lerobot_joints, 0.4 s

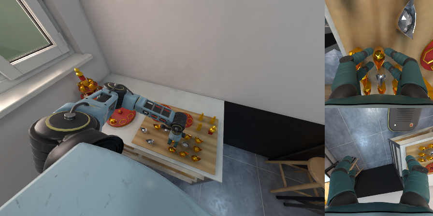R joints 137 102 -112 134 -80 113 126, 300 -369 1120, 0 0 -100, 0 100 0, 112, tips 19 -66 131, 19 66 131, -19 66 131, -19 -66 131. L joints 56 43 -94 110 -123 74 83, 363 132 808, 0 0 -100, 98 18 0, 23, tips 19 20 131, 19 -19 131, -19 -20 131, -19 20 131. Torso joints 762. Base. Head 36 52. Camera 114 43 1455, 50 36 -79, 59 -81 0
{"right_j1.pos": 136.6, "right_j2.pos": 102.5, "right_j3.pos": -112.5, "right_j4.pos": 134.4, "right_j5.pos": -79.9, "right_j6.pos": 112.6, "right_j7.pos": 125.9, "right_grip.pos": 100, "right_thumb_x.pos": 18.6, "right_thumb_y.pos": -65.9, "right_thumb_z.pos": 131.1, "right_index_x.pos": 18.6, "right_index_y.pos": 65.8, "right_index_z.pos": 131.2, "right_middle_x.pos": -18.6, "right_middle_y.pos": 65.8, "right_middle_z.pos": 131.2, "right_ring_x.pos": -18.6, "right_ring_y.pos": -65.8, "right_ring_z.pos": 131.2, "left_j1.pos": 56.2, "left_j2.pos": 42.7, "left_j3.pos": -93.8, "left_j4.pos": 109.8, "left_j5.pos": -123.4, "left_j6.pos": 74.4, "left_j7.pos": 83.1, "left_grip.pos": 20, "left_thumb_x.pos": 18.6, "left_thumb_y.pos": 19.5, "left_thumb_z.pos": 130.7, "left_index_x.pos": 18.6, "left_index_y.pos": -19.3, "left_index_z.pos": 130.9, "left_middle_x.pos": -18.6, "left_middle_y.pos": -19.9, "left_middle_z.pos": 130.9, "left_ring_x.pos": -18.6, "left_ring_y.pos": 20.1, "left_ring_z.pos": 130.7, "t1.pos": 761.8, "forward.pos": 0.0, "left.pos": 0.0, "turn_left.pos": 0.0, "pan.pos": 35.9, "tilt.pos": 52.0}

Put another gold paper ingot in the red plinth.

{"right_j1.pos": 136.6, "right_j2.pos": 102.5, "right_j3.pos": -112.5, "right_j4.pos": 134.4, "right_j5.pos": -79.9, "right_j6.pos": 112.6, "right_j7.pos": 125.9, "right_grip.pos": 100, "right_thumb_x.pos": 18.6, "right_thumb_y.pos": -65.8, "right_thumb_z.pos": 131.2, "right_index_x.pos": 18.6, "right_index_y.pos": 65.7, "right_index_z.pos": 131.2, "right_middle_x.pos": -18.6, "right_middle_y.pos": 65.7, "right_middle_z.pos": 131.2, "right_ring_x.pos": -18.6, "right_ring_y.pos": -65.7, "right_ring_z.pos": 131.2, "left_j1.pos": 55.0, "left_j2.pos": 41.9, "left_j3.pos": -94.4, "left_j4.pos": 107.9, "left_j5.pos": -124.8, "left_j6.pos": 72.8, "left_j7.pos": 83.0, "left_grip.pos": 18, "left_thumb_x.pos": 18.6, "left_thumb_y.pos": 20.1, "left_thumb_z.pos": 130.7, "left_index_x.pos": 18.6, "left_index_y.pos": -17.4, "left_index_z.pos": 131.0, "left_middle_x.pos": -18.6, "left_middle_y.pos": -18.4, "left_middle_z.pos": 130.9, "left_ring_x.pos": -18.6, "left_ring_y.pos": 18.2, "left_ring_z.pos": 130.8, "t1.pos": 761.8, "forward.pos": 0.0, "left.pos": -0.1, "turn_left.pos": 0.0, "pan.pos": 35.8, "tilt.pos": 52.0}
